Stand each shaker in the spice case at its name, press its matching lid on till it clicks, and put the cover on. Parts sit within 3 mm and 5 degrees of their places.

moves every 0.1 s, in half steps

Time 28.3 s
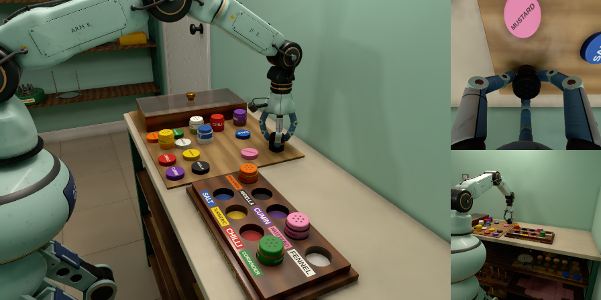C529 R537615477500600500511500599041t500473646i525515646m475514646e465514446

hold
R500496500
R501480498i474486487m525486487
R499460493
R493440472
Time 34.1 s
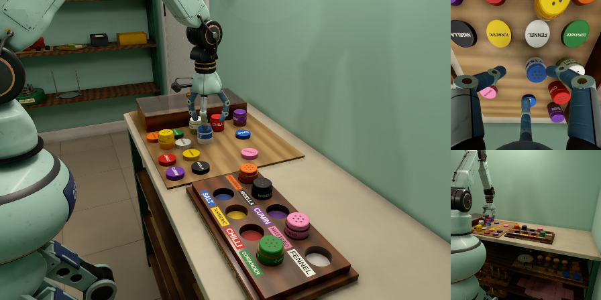C529 R484603484500600499510501599076t500454646i540523646m460523646e437477448

R487504527
hold
hold
hold
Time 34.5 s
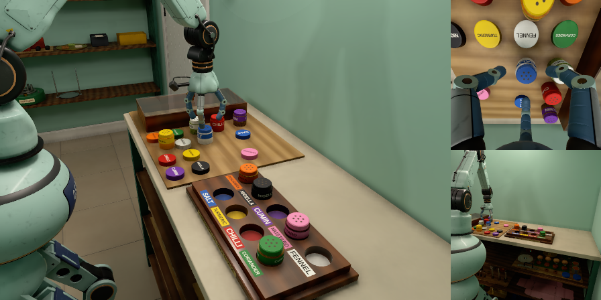C529 R481604489500600500510500599076t500454646i540523646m460523646e437477450

R500526500t500506500i495497500m505497500
R501550498t500512500i490494500m510494500
R503550499t500512500i490494500m510494500
R502540501t500512500i490494500m510494500
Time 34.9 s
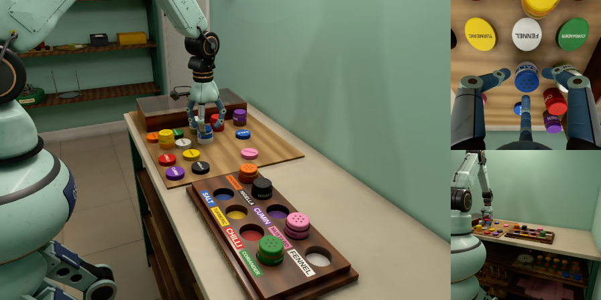C529 R482611489500600500510500599057t500464646i532518646m468518647e440482453

R498522499t500510500i490494500m510494500
R498508499t500505499i494497498m507496498
Rt500511496i485491494m515491494
Rt500519491i476486487m524486487
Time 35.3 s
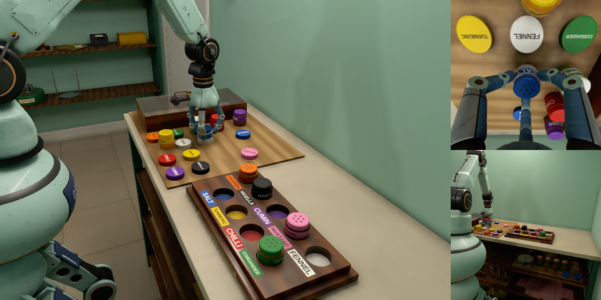C529 R481614489500600500510500599044t500471646i527515646m474515646e441484453

Rt500520491i474485487m526486486
Rm525486487
R500496500
R501480498i474486487
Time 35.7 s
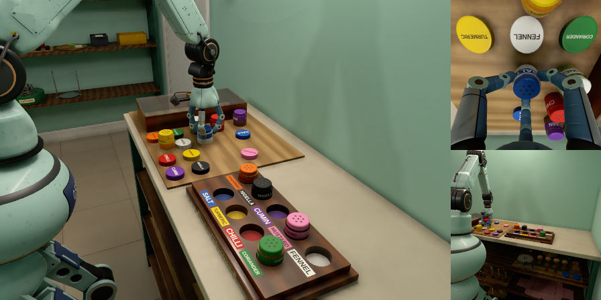C529 R481614489500600500510500599041t500473645i526514646m475514646e441483453

R502460492
R507440472
R511430448
R514442423
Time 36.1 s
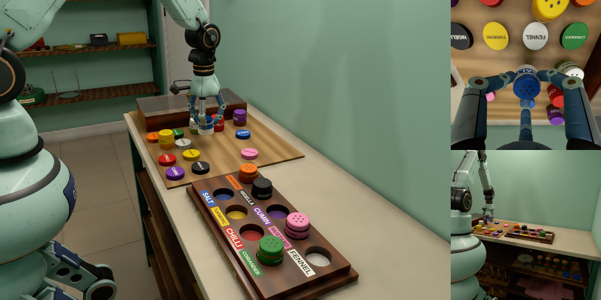C529 R483602483500600500510500599041t500473645i526514646m475514646e437475446

R517462408
R519476403
R519486398
R520494397
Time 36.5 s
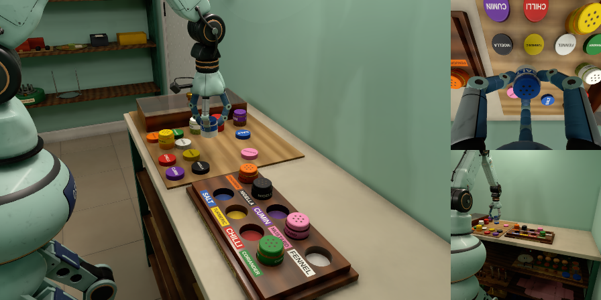C529 R487596462500600501510499599041t500473645i526514646m475514646e435469435

R519498398
R519500398
R520500397
R520500397
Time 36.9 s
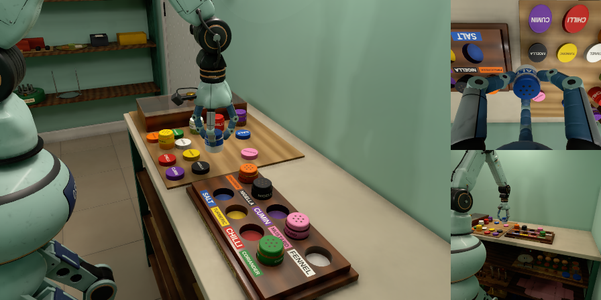C529 R491596440500600501510499599041t500473645i526514646m475514646e436467425

R518502396
R519502398
R518502400
R515504421
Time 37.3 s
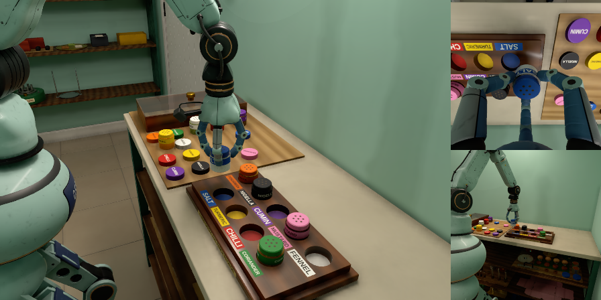C529 R495597417500600501510499599041t500473645i526514646m475514646e439468416

R510506445
R505502471
R502500492
R500500500498500499500
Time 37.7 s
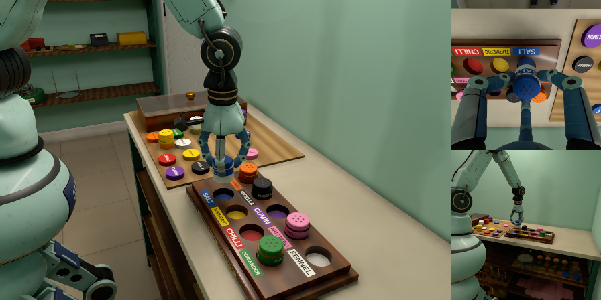C529 R496597410500600501510499599041t500473645i526514646m475514646e440469413

hold
R500504500
R500522500
R501542503
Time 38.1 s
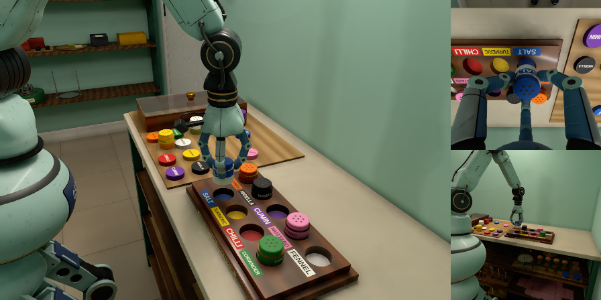C529 R496599410500600500510500599041t500473645i526514646m475514646e441469413

R501546503
R500538500
R500528500
R500522500
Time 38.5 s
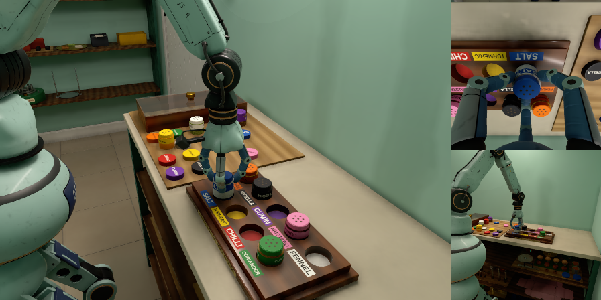C529 R496608410500600500510500599041t500473645i526514646m475514646e447474413

R500518500
R500518500
R500516500
R500512500
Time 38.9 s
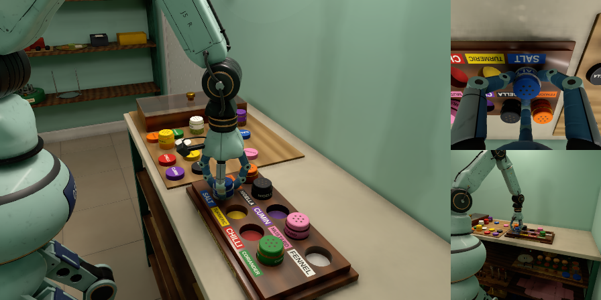C529 R496612410500600500510500599041t500473645i526514646m475514646e449476413

hold
R500502500
hold
hold
R500500500
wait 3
Rt500511496i484491494m516492494
R500502500t500502499i497498499m503498499
Rt500498500i501501500m499501500
R500500500t500497500i503502500m497502500
R500494500t500492500i506504500m493504500
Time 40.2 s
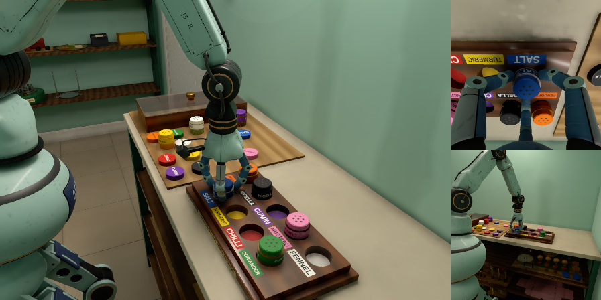C529 R496612410500600500510500599047t500469645i528516646m472516646e450477413

R499484502t500483500i514509500m486508500
R496462505t500486501i511507501m488507501
R491446515m493504501
R473458543i502501500
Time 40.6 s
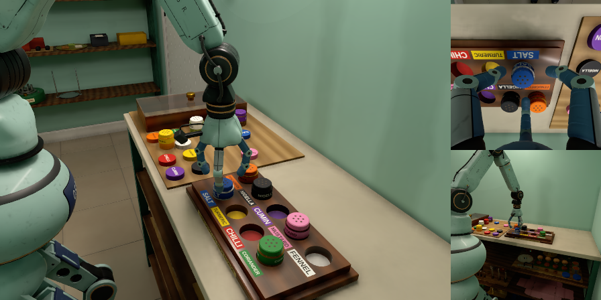C529 R495604413500600500510500599076t500454646i540523647m460523647e444472414

R456482570
R450494583
R448498586
R446500585
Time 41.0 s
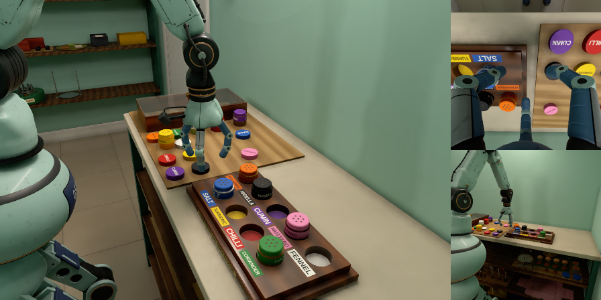C529 R484602431501600500510500599076t500454646i540523646m460523647e437467422

R447500583
R448500586
R449500584
R446500585
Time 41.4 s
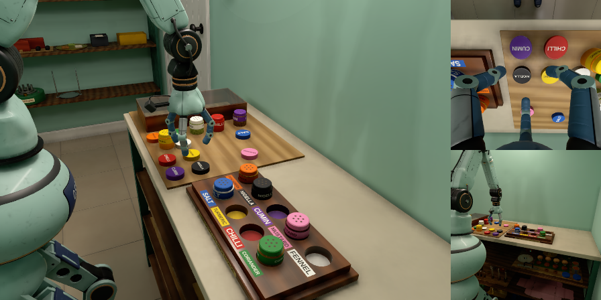C529 R472602449500600499510501599076t500454646i540523646m460523647e432465430

R446500585
R447500583
R446502585
R448502586
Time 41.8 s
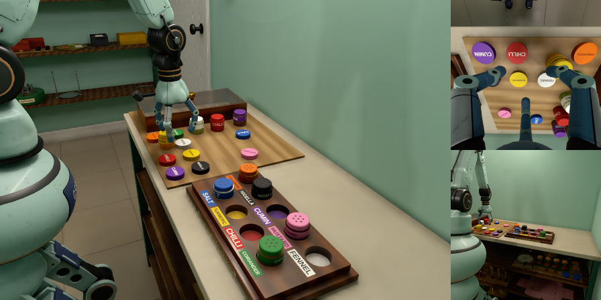C529 R460603468501600499510501599076t500454646i540523646m460523647e427465438

R450502583
R459504564
R470506545
R486504524
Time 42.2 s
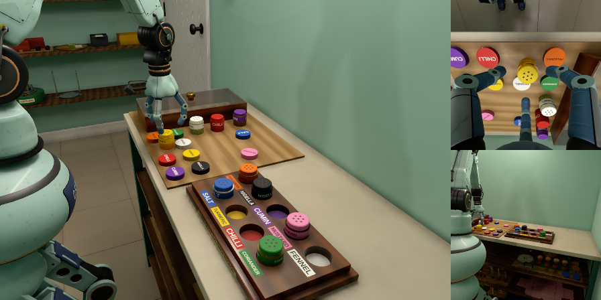C529 R453603480501600499510501599076t500454646i540523646m460523647e424467445

hold
R500500500502500501500
hold
R501504498t500506500i495497500m505497499
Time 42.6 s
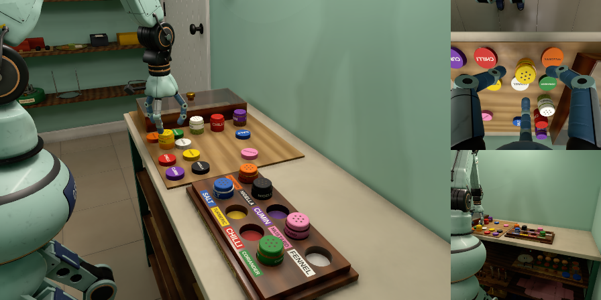C529 R452604481500600500510500599076t500454646i540523646m460523647e424467446

R501526498t500512500i490494500m511494499
R502546496t500512500i490494500m511494500
R501548498t500512500i490494500m510494500
R500540500t500510500i490494500m509495500
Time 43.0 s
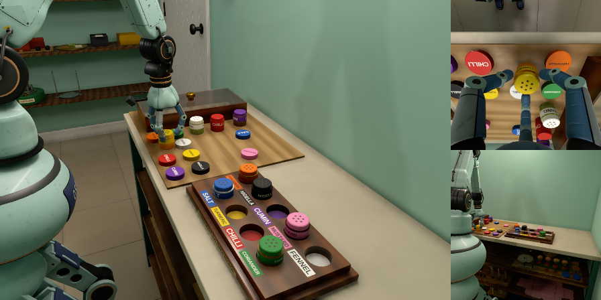C529 R452612480500600500510500599048t500469647i528516646m472516647e428471450

R500522500t500505498i493496498m506496498
R501508498t500511496i485492494m515491494
Rt500519492i476487488m524486488
R500502500t500520492i475486487m526486487
hold
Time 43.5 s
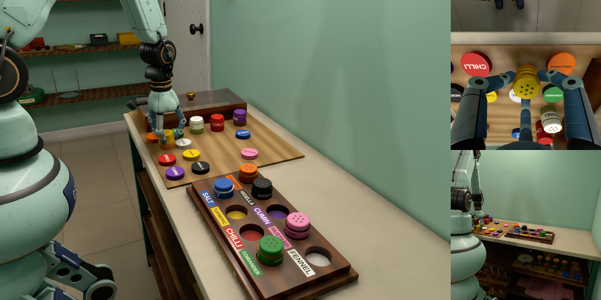C529 R452614480500600500510500599042t500472646i526515646m475514646e429473451

hold
R501482498
R503460495
R513442477
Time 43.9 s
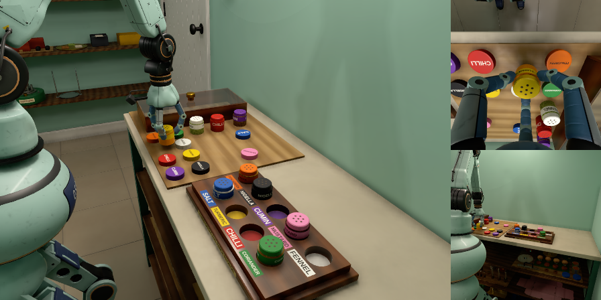C529 R453609479500600500510500599041t500472646i526514646m475514646e427470449

R525432456
R537442436
R546458422
R551476416
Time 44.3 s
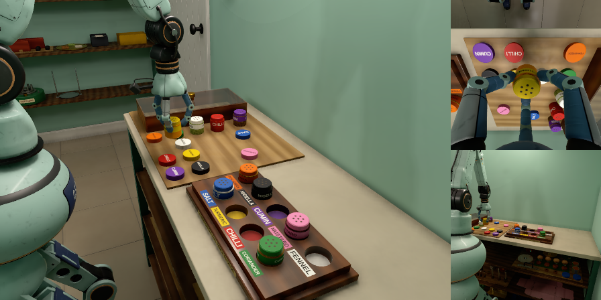C529 R461597465500600501510499599041t500472646i526514646m475514646e423463436

R552488414
R553494410
R553498412
R553500412
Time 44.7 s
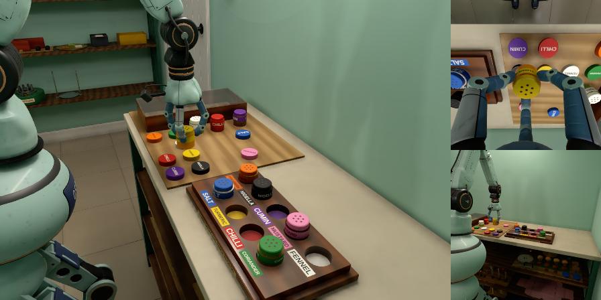C529 R471596448500600501510499599041t500472646i526514646m475514646e426462428

R553500412
R553500412
R553500412
R553500412
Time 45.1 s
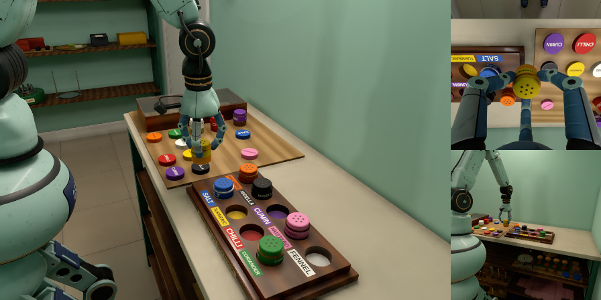C529 R483596429500600501510499599041t500472646i526514646m475514646e432464421

R550500413
R553502412
R552502414
R553502412
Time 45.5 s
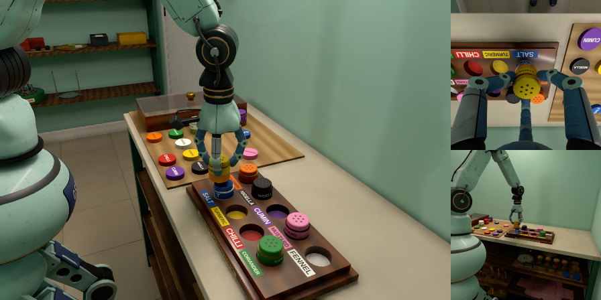C529 R496597407500600501510499599041t500472646i526514646m475514646e439467413

R549502415
R540504430498500499500
R528504451
R514502476
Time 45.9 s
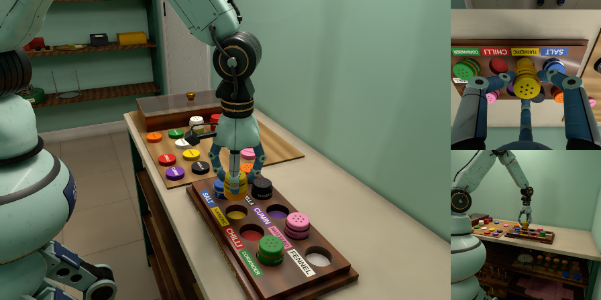C529 R503597395500600501510499599041t500472646i526514646m475514646e444472406

hold
R499500502498500499500
hold
hold
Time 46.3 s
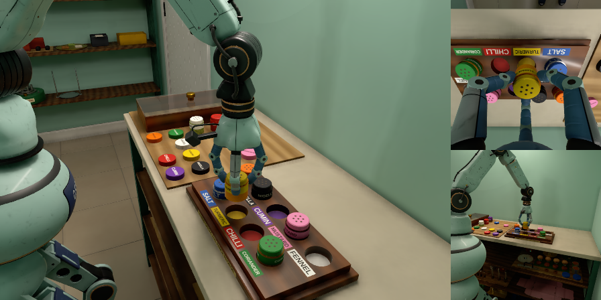C529 R503597394500600500510500599041t500472646i526514646m475514646e445472406

R502524501
R503544504
R503546504
R500538500
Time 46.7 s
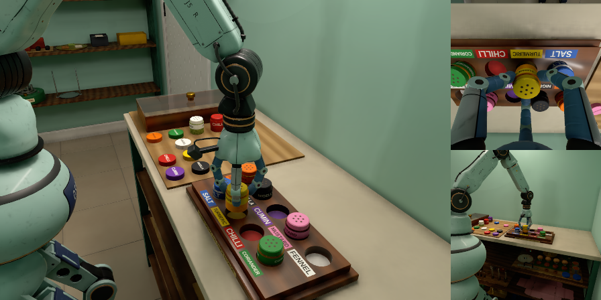C529 R504605394500600500510500599041t500472646i526514646m475514646e449476406

R500528500
R500522500
R500520500i474487488
R500518500
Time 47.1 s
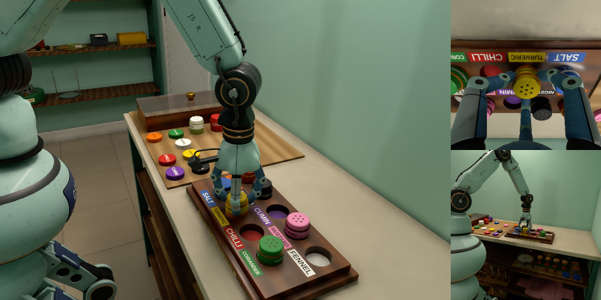C529 R504610394500600500510500599041t500472646i526514646m475514646e452479405

R500516500
R500512500
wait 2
Rt500514494i480490491m519489491
R500502500t500505499i493496498m507496498
Rt500499500i501500500m499501500
R500500500t500497500i503502500m498502500
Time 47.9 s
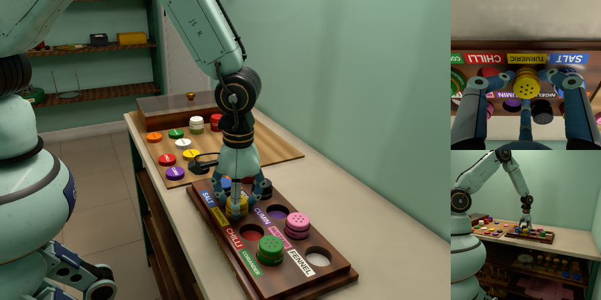C529 R504612394500600500510500599044t500471646i527515646m474515646e453480405

R500494500t500495500i504502500m496502500
R499482502t500483500i514508500m486508500
R499460506i512507500
R495444520500498500500t500490500i508505500m491505500
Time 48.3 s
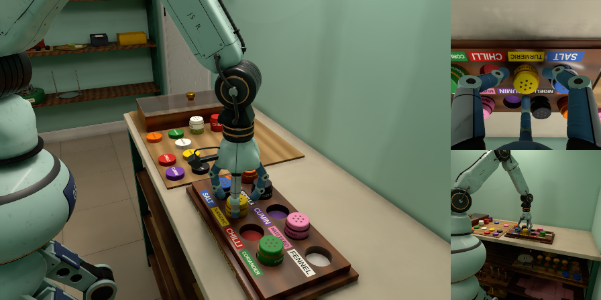C529 R504609394500600500510500599064t500460646i535520646m466519646e450477406

R485460555500494500500m497502500
R475486590500490500500
R472498606500488500500
R474500607502488501500
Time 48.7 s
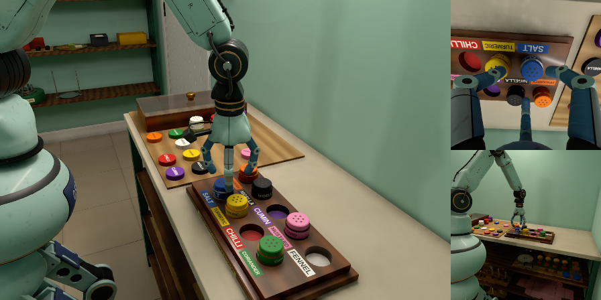C529 R499603412501600500504500600075t500454646i539522646m460523646e445472414

R472500606502488501500
R470500605500488500500
R471500608502488501500
R472500606502488501500
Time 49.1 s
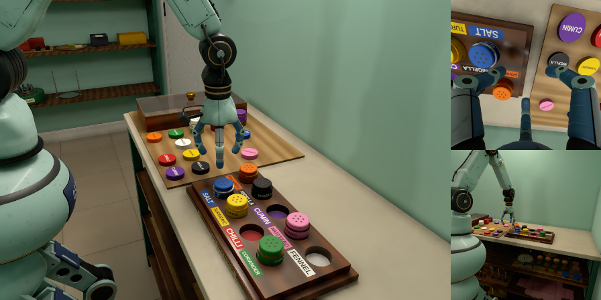C529 R493603435500600500494500600075t500454646i539523646m460523646e441471425

R472500606502488501500
R470500605502488501500
R471500608502488501500
R471500608502488501500
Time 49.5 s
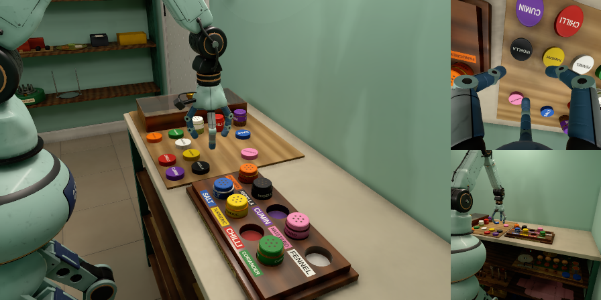C529 R487602458500600500485500599075t500454646i539523646m460523646e438471435

R472500606502488501500
R472500606502488501500
R470500605502488501500
R471500604500488500500
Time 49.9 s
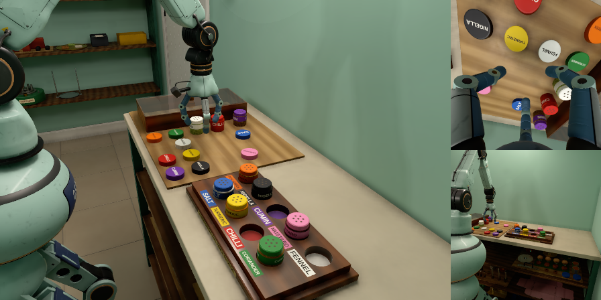C529 R480603482500600500476500597075t500454646i539523646m460523646e436475446

R473500604502490501500
R471504604502490501500
R477506582502490501500
R484504557503492499500
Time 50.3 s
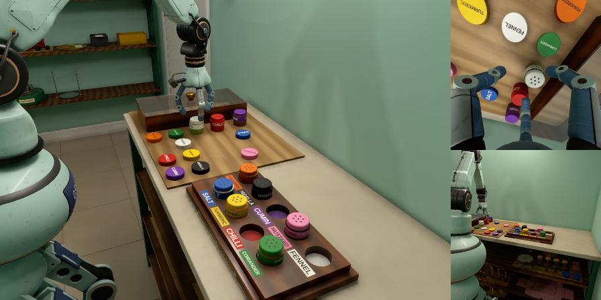C529 R474603503500600499469500595075t500454646i539523646m460523646e434480457

R493502528
R498500508
hold
hold
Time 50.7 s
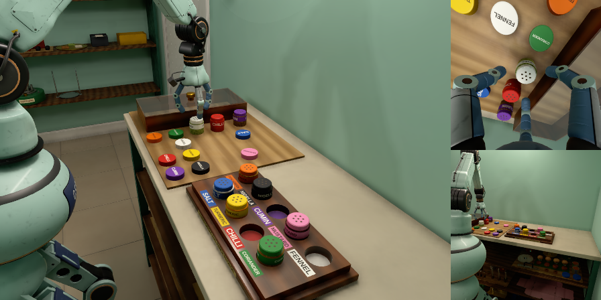C529 R473603507500600500467500594075t500454646i539523646m460523646e433481459

R503526499t500506500i495497500m505497500
R503550499t500512500i490494500m510494500
R502552501t500512500i490494500m510494500
R500540500t500511500i490495500m510494500
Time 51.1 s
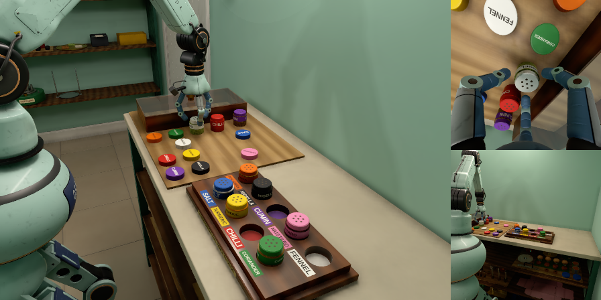C529 R474612507500600500467500594057t500465646i532518646m468518646e436485461

R500522500500500500500t500510500i490495500m510495500
R498510499t500504499i494497499m506497499
R500502500t500510496i486492494m514492494
Rt500518492i477487488m523487488
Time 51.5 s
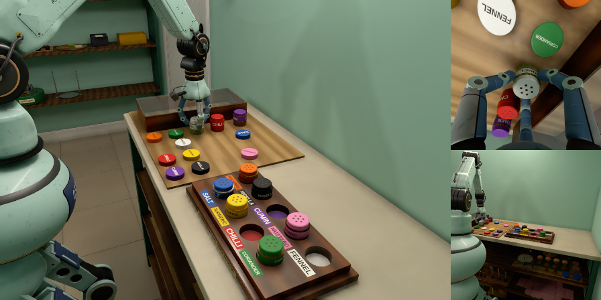C529 R474614507500600500467500594043t500471646i526515646m474515646e437487462

Rt500520492i475486487m525486487
Rt500519492
R498496499
R501478498
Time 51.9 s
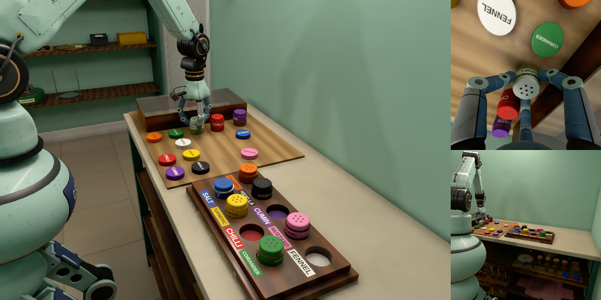C529 R474615507500600500467500594041t500472645i525514645m475514646e437487462

R503458493
R514440471500502500500
R526430446500506500500
R536440424500508500500
